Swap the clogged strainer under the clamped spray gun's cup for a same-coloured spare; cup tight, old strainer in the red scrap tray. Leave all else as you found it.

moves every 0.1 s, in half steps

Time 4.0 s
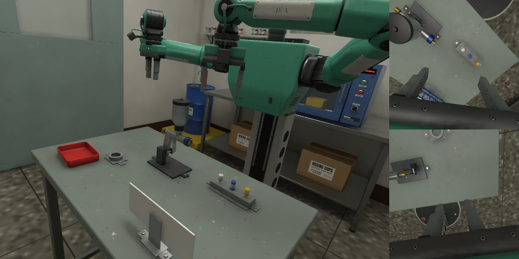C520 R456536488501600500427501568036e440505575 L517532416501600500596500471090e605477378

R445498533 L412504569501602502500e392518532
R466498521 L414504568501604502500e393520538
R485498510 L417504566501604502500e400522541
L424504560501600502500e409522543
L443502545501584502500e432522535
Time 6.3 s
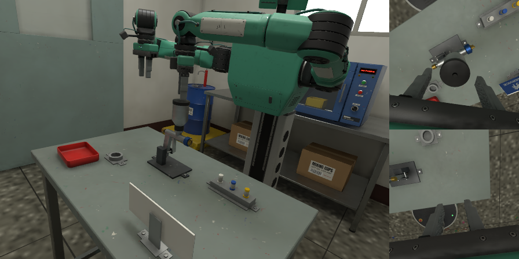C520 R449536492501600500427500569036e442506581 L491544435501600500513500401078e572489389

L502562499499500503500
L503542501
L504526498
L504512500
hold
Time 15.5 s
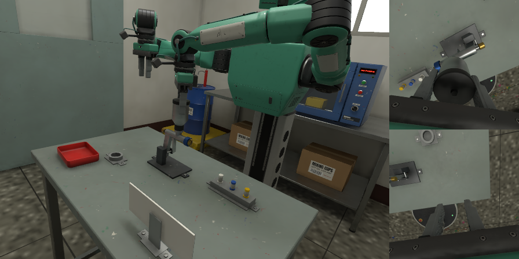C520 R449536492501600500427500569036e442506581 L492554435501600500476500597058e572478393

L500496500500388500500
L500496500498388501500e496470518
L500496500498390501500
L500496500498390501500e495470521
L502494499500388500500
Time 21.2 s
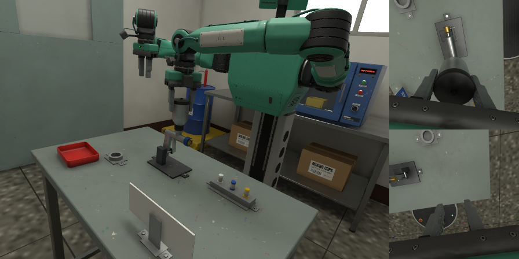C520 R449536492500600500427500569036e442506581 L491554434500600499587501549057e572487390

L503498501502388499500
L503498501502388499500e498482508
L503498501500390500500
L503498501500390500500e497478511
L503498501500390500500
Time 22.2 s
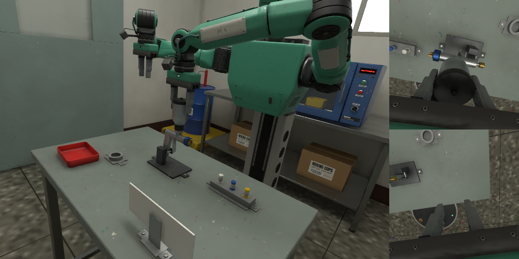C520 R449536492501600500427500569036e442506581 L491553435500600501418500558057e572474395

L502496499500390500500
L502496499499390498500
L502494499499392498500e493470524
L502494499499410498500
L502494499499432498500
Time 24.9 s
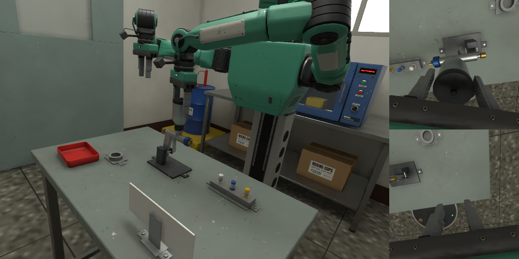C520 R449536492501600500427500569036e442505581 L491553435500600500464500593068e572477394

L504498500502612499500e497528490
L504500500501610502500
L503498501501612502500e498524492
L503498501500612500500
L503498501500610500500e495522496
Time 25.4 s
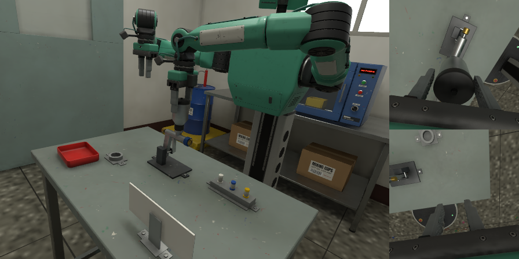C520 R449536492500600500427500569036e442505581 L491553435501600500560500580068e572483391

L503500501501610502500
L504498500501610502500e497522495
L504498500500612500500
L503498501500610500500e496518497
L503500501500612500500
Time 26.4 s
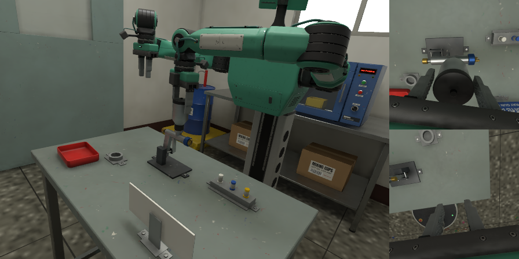C520 R449536492500600500427500569036e442505581 L492553435500600500549500413068e572493388

L503500501500560500500
L503498501500532500500
hold
hold
hold
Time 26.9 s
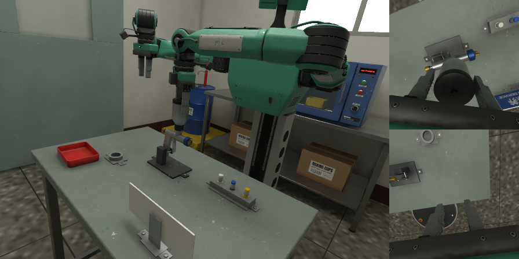C520 R449536492501600500427500569036e442506581 L492553435500600500530500405068e572494388

L502498499500476500480
L502498499500448500500e499492503
L503498501498420501500
L503498501498402501500
L504498500500394500500e501488502
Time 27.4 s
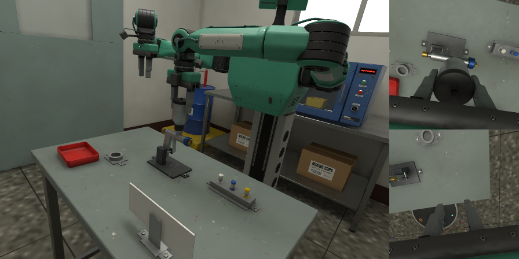C520 R449536492501600500427500569036e442506581 L491553435500600500580500440058e572492388

L504498500500390500500
L504498500500390500500e498482505
L504498500499390498500
L504498500499392498500
L504498500499392498500e498482508
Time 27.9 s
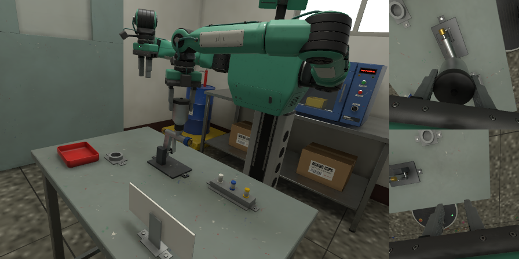C520 R449536492501600500427500569036e442505581 L491553435500600500594500534058e572488389

L504498500499390498500
L504498500499390498500e496482509
L504498500499390498500
L505498502500392500500e497476511
L505498502500392500500
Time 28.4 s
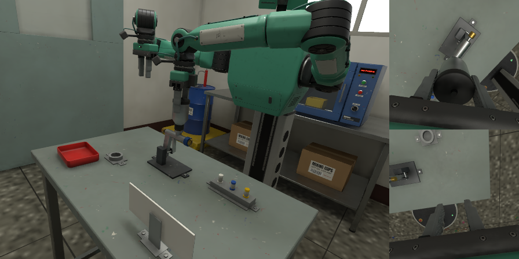C520 R449536492501600500427500569036e442506581 L491553435500600500523500597058e572482391

L505496502500390500500
L505496502500390500500e497478511
L505496502500390500500
L505494502499390498500e497472515
L505494502499392498500
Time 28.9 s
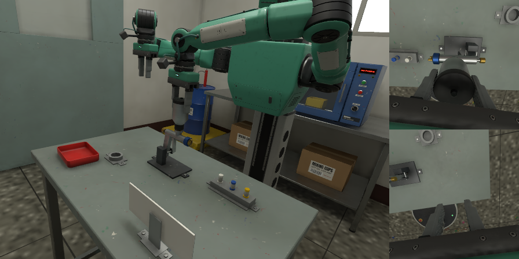C520 R449536492501600500427500569036e442505581 L491553434500600501431500572058e573476394

L505494502499392498500e496470518
L505494502499390498500
L505492502497392499500
L505492502497394499500e494468526
L504492503499410498500e494470526
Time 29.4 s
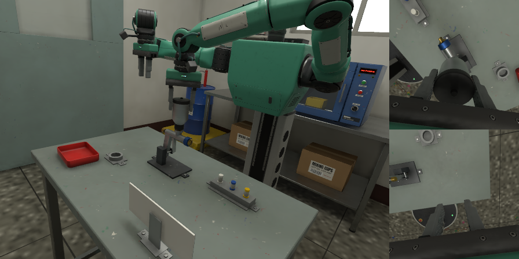C520 R449536492501600500427500569036e442506581 L491553434499600500401499484058e573468398

L504492503499432498500e494478519
L504494500500462500500e496490509
hold
hold
hold
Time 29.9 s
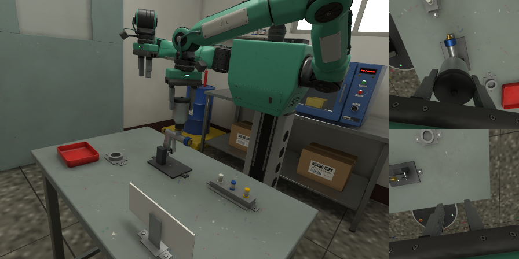C520 R449536492501600500427500569036e442506581 L492552435500600500408500461058e573464401

L503482501
L503466501
L503448501500500500500
L506436499
L516424491
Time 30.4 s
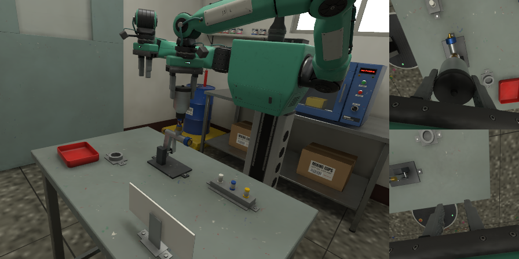C520 R449536492501600500427500569036e442506581 L492541434500600500408500461058e575461401

L532420480e540468494
L558440461e562470480
L580468447e578482464
L591488437e587496455
R504498498 L593496433e590502455
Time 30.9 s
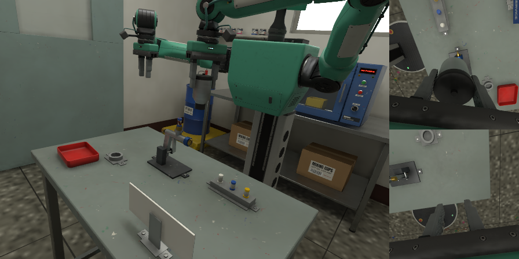C520 R449536492501600500427500569036e442505581 L509531422499600500408500461058e593454394

R510502490 L592498436e590506460
R521506477 L592498438e593510465
R538512452 L592498436e595514469
R552516433 L593498433e597518472
R560520419 L593498433e597520477
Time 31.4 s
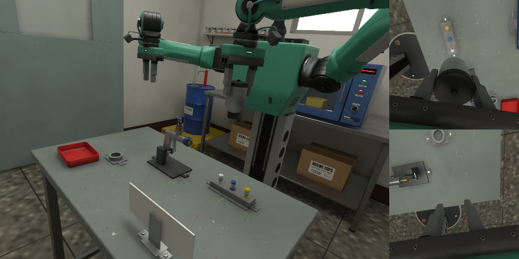C520 R457539481501600500427500569036e439505571 L533531405500600500408500461058e620457385

R564522417 L591498437e596524479
R566522416 L592496438e596528484
R566520416 L592498438e594532489
R564522417 L590498439e593536495
R566524416 L591498437e593540499
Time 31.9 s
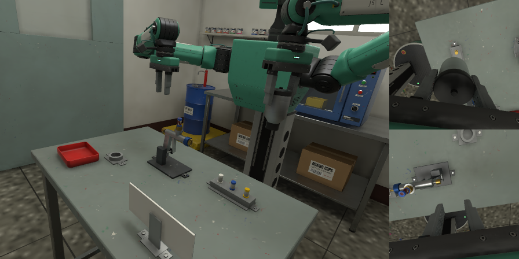C520 R474546458501600500427500569036e438506545 L556531388500600500408500461058e647465382

R564522417 L591496437e591542503
R564522417 L590498439e585554501
R560520419 L585498442e577566499
R555520429 L578498446e566556505
R541514446498500501500 L559496458
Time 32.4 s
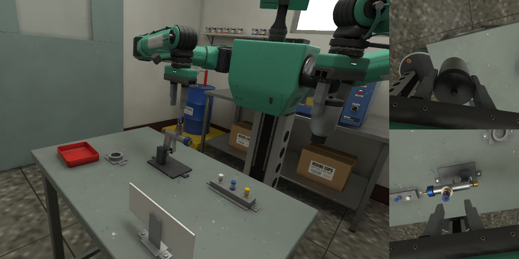C520 R489552437500600501427500569036e444507520 L579531372500600501408500461058e669479383

R526508468 L538496477
R509502488 L517496493
hold
hold
hold
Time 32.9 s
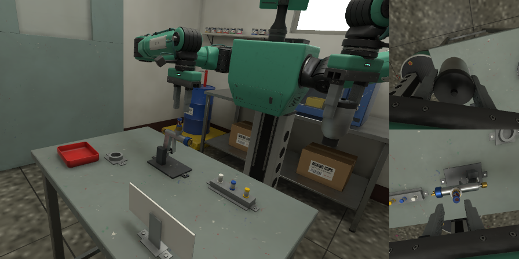C520 R491553434500600500427500569036e446508514 L582531370500600500408500461058e674482384

hold
R502498504
L497496504
R499500507 L497496506
hold
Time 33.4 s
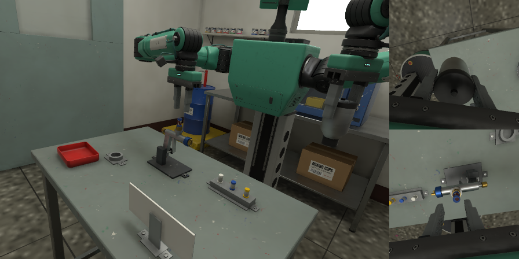C520 R492553434500600500427500568036e446508514 L582531370500600500408500461058e673482384

hold
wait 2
R500510504500500500496
R499524507
R500542509
R499550507
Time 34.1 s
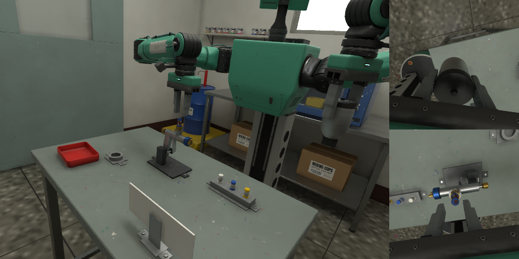C520 R492558435500600500427500568032e445511515 L582531370500600500408500461058e673482384

R500542504
R500526504
R500512504
hold
hold
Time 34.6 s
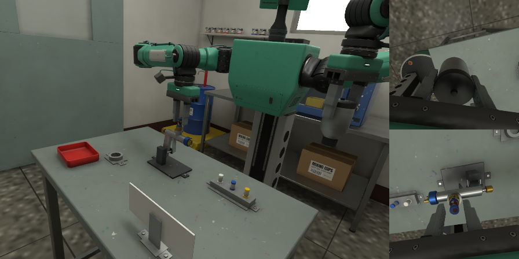C520 R492565436500600500427500568032e445514516 L582531370500600500408500461058e673482384

R501498502500500500478
hold
hold
hold
hold
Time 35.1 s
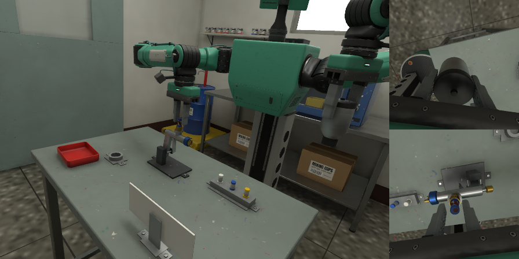C520 R492565435500600500427500568018e445514516 L582531370500600500408500461058e673482384

hold
hold
hold
R499498503500500500495
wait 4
R497498504
hold
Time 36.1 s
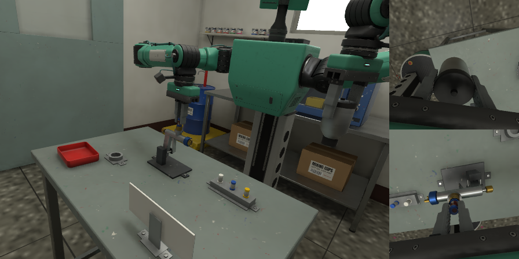C520 R492565435500600500427500568014e445514516 L582531370500600500408500461058e673482384

hold
hold
R499486503
R499470503
R499452503
R494440506e499466503
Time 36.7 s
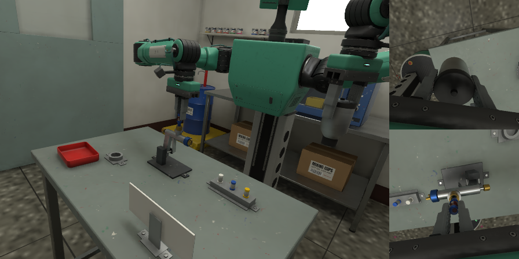C520 R491559435500600500427500569014e445512515 L582531370500600500408500461058e673482384

R463440507
R425452509
R399472512
R391488514
R389496513
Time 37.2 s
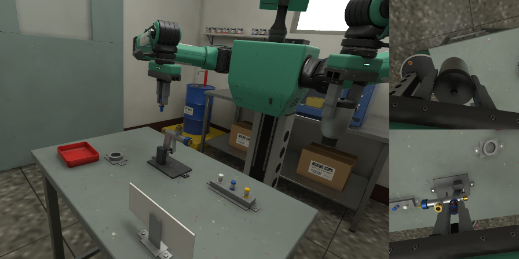C520 R472550437501600500427500568014e442507524 L581531370500600500408500461058e673482384

R390498512e490498535
R390498512e492498527
R392498511e495496523
R390502512
R390502512
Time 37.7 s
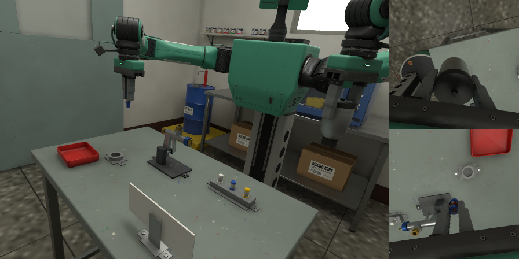C520 R443550440501600500427500568014e440507532 L582531370500600500408500461058e673482384

R390506512
R392518511
R397530511
R401542511
R409560509e506518481
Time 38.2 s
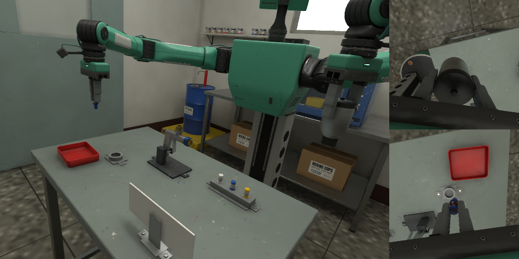C520 R415556442501600501427500568014e440510531 L582531370500600500408500461058e673482384

R421572507498500501500
R437586505
R452596504
R468598504
R480594502
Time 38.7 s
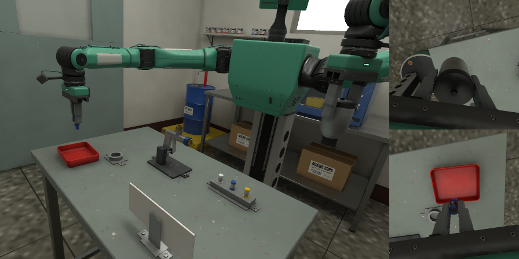C520 R399579444501600500427500568014e442519527 L581531370500600500408500461058e673482384

R492572502
R498546501
R501522502
Re503498489
hold
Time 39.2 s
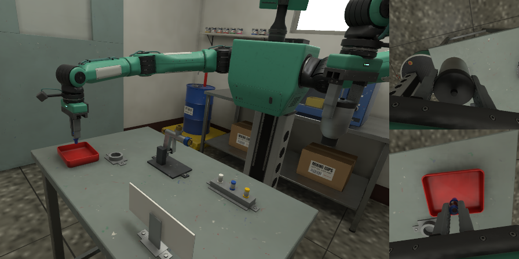C520 R398591444500600500427500568014e443524525 L581531370500600500408500461058e674482384

hold
R501514502
R501530502
R501550502
R499556503
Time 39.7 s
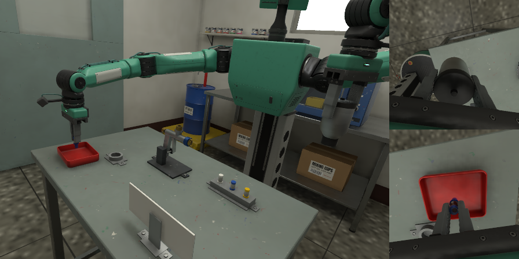C520 R398597444500600500427500568014e443527524 L582531370500600500408500461058e673482384

R501546502
R501526502
R501508502
R502502504500500500526
hold
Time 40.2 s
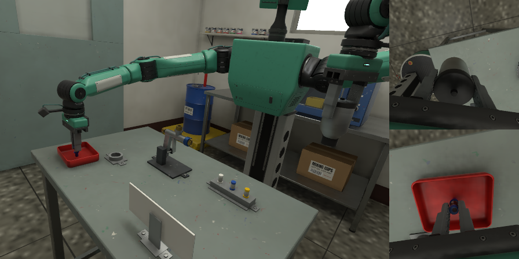C520 R398604444500600500427500568026e445530523 L582531370500600500408500461058e674482384

R501498502
hold
hold
hold
hold
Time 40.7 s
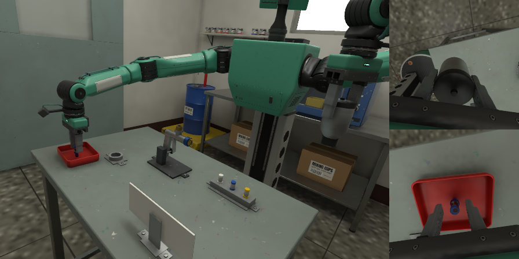C520 R398604444500600500427500568040e445531522 L581531370500600500408500461058e673482384

hold
hold
R504498503
hold
hold
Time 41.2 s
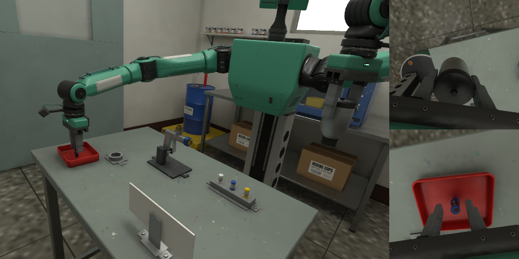C520 R398604444500600500427500568040e445530523 L581531370500600500408500461058e673482384

hold
R501482502
R502464504
R504434503
R508412502e490456508
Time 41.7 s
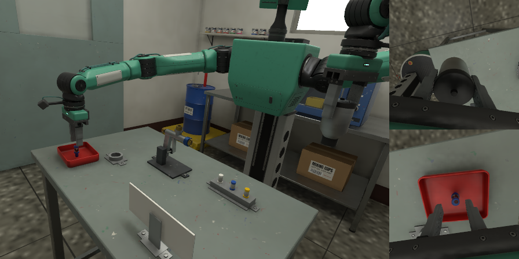C520 R398594444500600500427500568040e444528524 L581531370500600500408500461058e673482384

R518396499
R534396495
R551402488
R567412484500500500496
R581428481e498466496
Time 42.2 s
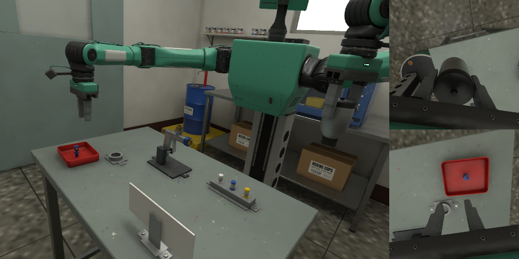C520 R410569440500600500427500568036e441516528 L581531370500600500408500461058e673482384

R590440478
R596454475
R600466475
R604476473
R605482472
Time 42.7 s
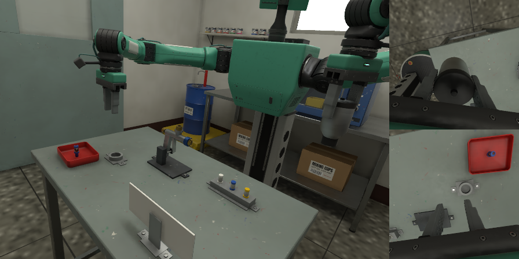C520 R436560433500600500427500568036e442512526 L581531370500600500408500461058e673482384

R608486473e510496465
R606492474e515492460
R608496473
R606498474
R607498471
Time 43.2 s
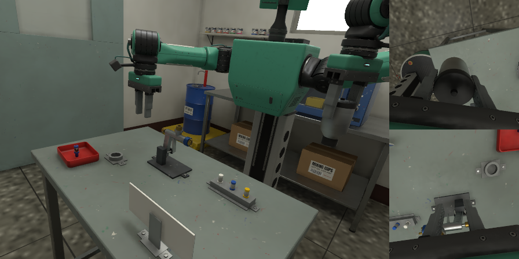C520 R464558425500600500427500568036e445511517 L582531370500600500408500461058e673482384

R605500472
R606500474e527500442
R606500474500500500500e532496442
R608498473e536496437
R605500472e539500438
